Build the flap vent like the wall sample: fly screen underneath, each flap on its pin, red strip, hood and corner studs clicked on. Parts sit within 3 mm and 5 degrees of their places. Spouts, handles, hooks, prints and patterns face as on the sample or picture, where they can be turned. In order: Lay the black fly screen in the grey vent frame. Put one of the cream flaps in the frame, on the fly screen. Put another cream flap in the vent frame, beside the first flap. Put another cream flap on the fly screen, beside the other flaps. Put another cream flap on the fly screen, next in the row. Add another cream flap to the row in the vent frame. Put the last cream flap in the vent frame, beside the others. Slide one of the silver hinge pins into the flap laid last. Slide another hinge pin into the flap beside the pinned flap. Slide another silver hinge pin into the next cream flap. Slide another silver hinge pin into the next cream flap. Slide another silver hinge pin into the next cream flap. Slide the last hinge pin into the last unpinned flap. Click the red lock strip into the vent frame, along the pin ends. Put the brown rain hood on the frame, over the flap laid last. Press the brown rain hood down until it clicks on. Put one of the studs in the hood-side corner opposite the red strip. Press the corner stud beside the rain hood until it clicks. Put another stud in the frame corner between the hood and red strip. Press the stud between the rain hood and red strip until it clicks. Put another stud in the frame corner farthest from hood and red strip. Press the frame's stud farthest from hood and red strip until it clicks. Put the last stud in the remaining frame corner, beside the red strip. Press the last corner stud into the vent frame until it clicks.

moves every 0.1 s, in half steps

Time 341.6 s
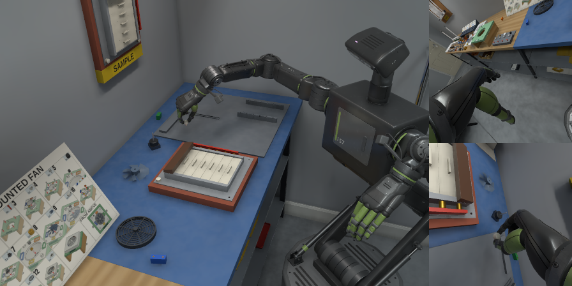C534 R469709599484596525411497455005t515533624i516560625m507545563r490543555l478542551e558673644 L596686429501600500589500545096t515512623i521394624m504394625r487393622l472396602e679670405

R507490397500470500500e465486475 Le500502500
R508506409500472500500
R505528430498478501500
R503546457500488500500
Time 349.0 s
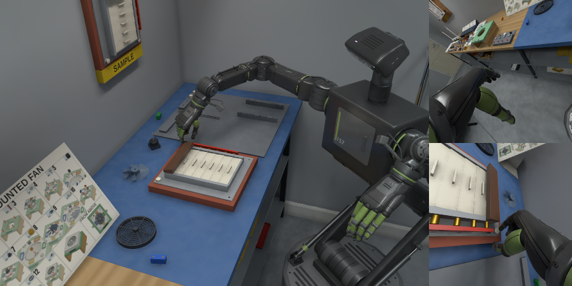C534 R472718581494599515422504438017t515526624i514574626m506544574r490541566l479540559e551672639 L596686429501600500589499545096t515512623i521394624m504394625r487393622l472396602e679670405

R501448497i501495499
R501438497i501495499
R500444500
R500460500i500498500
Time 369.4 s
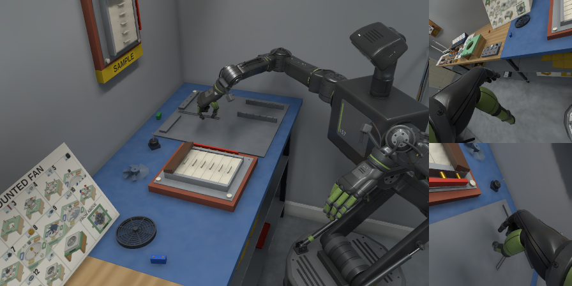C534 R491714617501597524400503492015t515526624i516568626m506544575r490540566l479539560e572672658 L586686445501600500595499531096t515512623i521394624m504394625r487393622l472396602e664670409

R478500605504516502500
R478500605504516502500
R478500605501516502500
R478502605501516502500
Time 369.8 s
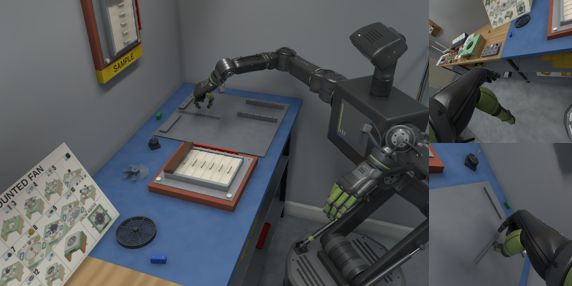C534 R486715640503597525400502504015t515526624i516568626m506544575r490540566l479539560e577673661 L586686445501600500595499531096t515512623i521394624m504394625r487393622l472396602e664670409

R478500605504516502500
R477500604504516502500
R477500604504516502500
R478500602504516502500
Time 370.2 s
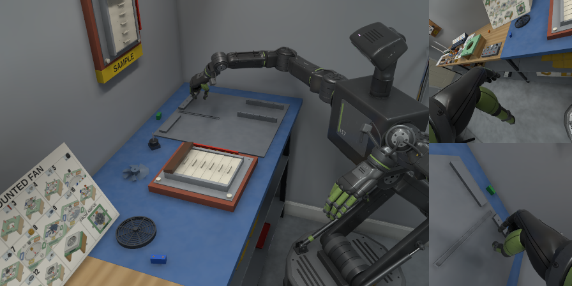C534 R481715664505596527401501517015t515526624i516568626m506544575r490540566l479539560e577673661 L586686445500600500595500531096t515512623i521394624m504394625r487393622l472396602e664670409

R478500602504516502500
R477500604504516502500
R477502604504516502500e465494480 Le500502500
R478506598504516502500e455494472
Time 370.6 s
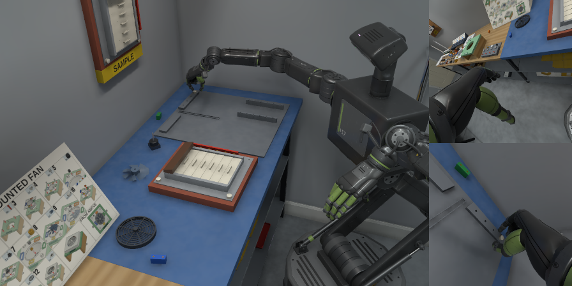C534 R476716687508596527404499529015t515526624i516568626m506544575r490540566l479539560e571673658 L586686445500600500595500531096t515512623i521394624m504394625r487393622l472396602e664670408

R480508587502514503500e448498465
R487520561502508503500
R491524534504506502500
R495516515
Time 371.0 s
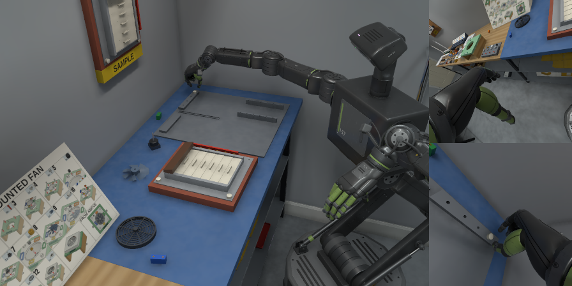C534 R473721702508596528407498536015t515526624i516568626m506544575r490540566l479539560e562674651 L586686445501600500595499531096t515512623i521394624m504394625r487393622l472396602e664670408

hold
hold
hold
hold
hold
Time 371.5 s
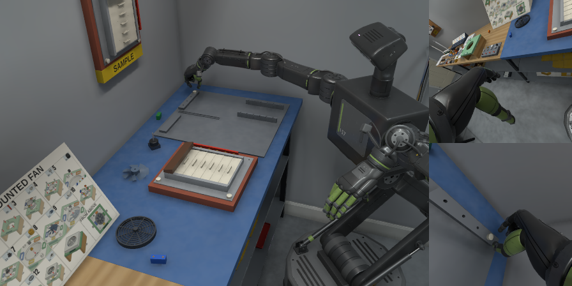C534 R473721702508595528407497536015t515526624i516568626m506544575r490540566l479539560e561674651 L586686445501600500595499531096t515512623i521394624m504394625r487393622l472396602e664670408

R499496496
R498496494
hold
hold
hold
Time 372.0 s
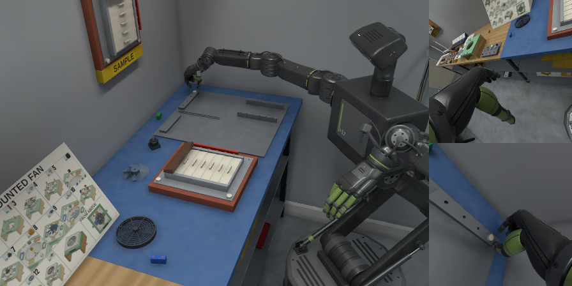C534 R473721702508595529407497536015t515526624i516568626m506544575r490540566l479539560e561674651 L586686445501600500595499531096t515512623i521394624m504394625r487393622l472396602e664670408

R501512497
R501524497
R501526497
R502518499
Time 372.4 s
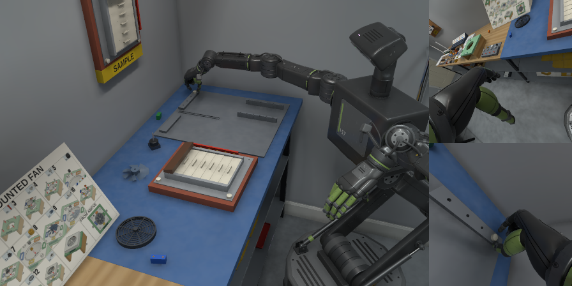C534 R473725701508596528407497536015t515526624i516568626m506544575r490540566l479539560e561676651 L586686445501600500595499531096t515512623i521394624m504394625r487393622l472396602e664670408

R502510499
R502504499
hold
hold
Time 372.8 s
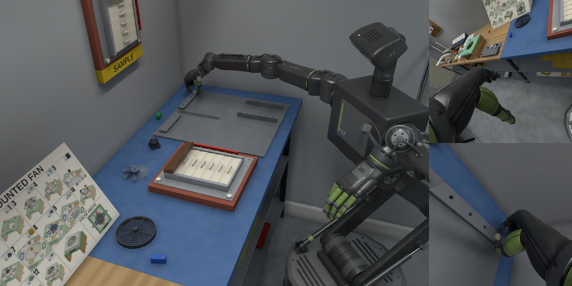C534 R473728702508596528407497536015t515526624i516568626m506544575r490540566l479539560e561676651 L586686445501600500595499531096t515512623i521394624m504394625r487393622l472396602e664670408

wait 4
R502496499
hold
hold
hold
Rt500504500i500495500
hold
Rt500504500i500494500
Rt500504500i500494500
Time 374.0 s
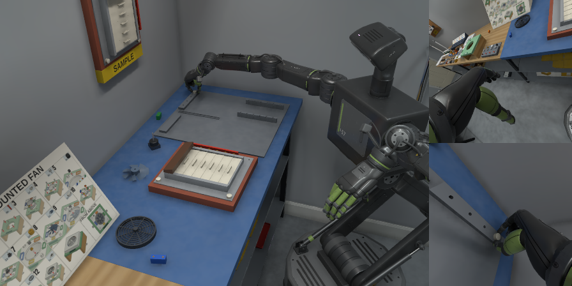C534 R473727702508596528407497536009t515530624i516563626m506544575r490540566l479539560e561676651 L586686445501600500595499531096t515512623i521394624m504394625r487393622l472396602e664670408

Ri500494500
Rt500501500i500499499
Rt500503499i501495498m500500499r500500499
Rt500507498i501491497m500500497r500500497l500500498
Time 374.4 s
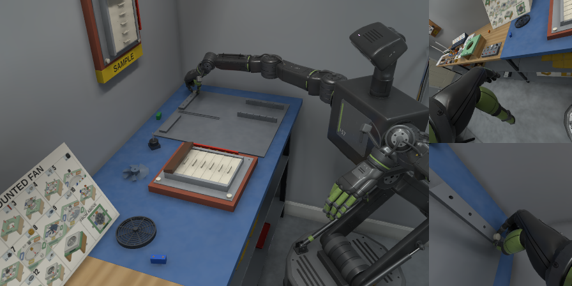C534 R473727702508596528407497536007t515531624i516561625m506544575r490540566l479539560e561676651 L586686445501600500595499531096t515512623i521394624m504394625r487393622l472396602e664670408

Rt501511497i502488497
Ri502488496m500500497r500500497l501500497
Ri502488496m500500497r500500497
Rm500500497r500500497l501500498
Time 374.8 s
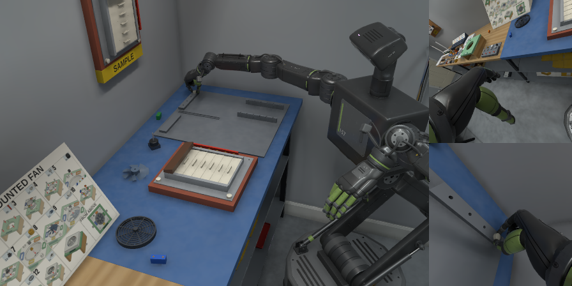C534 R473727702508596529407497536005t515532624i516560626m506544571r490540562l479540557e561676651 L586686445501600500595499531096t515512623i521394624m504394625r487393622l472396602e664670408

Rm500500497r500500497l500500498
Rm500500497r500500497l500500498
hold
R502488499m500500497r500501497l500501498
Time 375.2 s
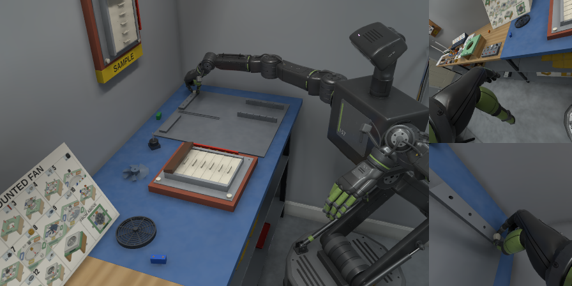C534 R473727702508596529407497536005t515532624i516560626m506544567r490540559l479540554e561676651 L586686445501600500595499531096t515512623i521394624m504394625r487393622l472396602e664670408

R503470498
R508458483498494501500t501510497m500500497l500501498
R518456457500486500500
R527464435500480500500m500501497r499501499l500501499
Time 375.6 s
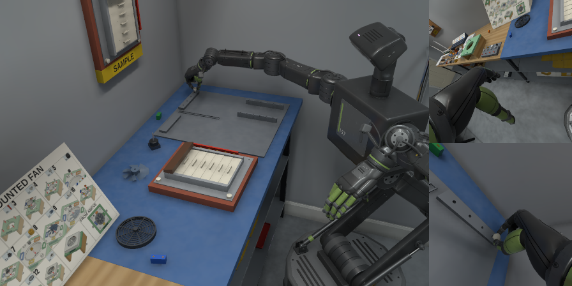C534 R474720697507596529405497532005t515532624i516560625m506544564r490540557l479541552e567674655 L586686445501600500595499531096t515512623i521394624m504394625r487393622l472396602e664670408

R536478417500474500500
R540490404500470500500
R543496401499468498500r500502499
R541496399499468498500
